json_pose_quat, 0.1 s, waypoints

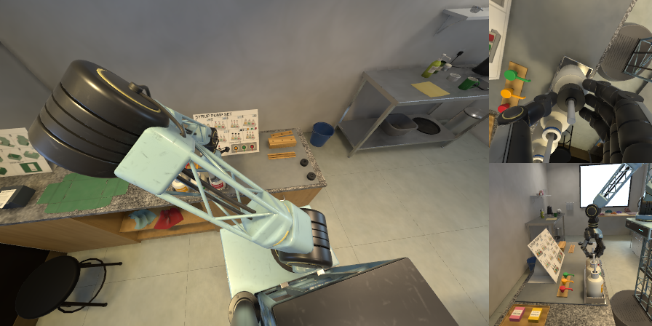R 524 218 172, 0 0 -100, -97 -24 0, 47, tips 0 -35 176, 30 29 177, 0 35 178, -30 29 177. Base. Camera 11 185 940, 56 -15 -81, -26 -97 0
{"arm": {"position": [0.524, 0.218, 0.172], "rotation": [0.001, -0.787, 0.617, 0.001], "gripper": 0.047, "thumb": [0.000, -0.035, 0.176], "index": [0.030, 0.029, 0.177], "middle": [0.000, 0.035, 0.178], "ring": [-0.030, 0.029, 0.177]}, "base": [0.000, 0.000, 0.000]}

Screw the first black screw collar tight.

{"arm": {"position": [0.523, 0.218, 0.172], "rotation": [0.001, -0.796, 0.605, 0.001], "gripper": 0.032, "thumb": [0.000, -0.034, 0.175], "index": [0.030, 0.031, 0.177], "middle": [0.000, 0.034, 0.178]}, "base": [0.000, 0.000, 0.001]}
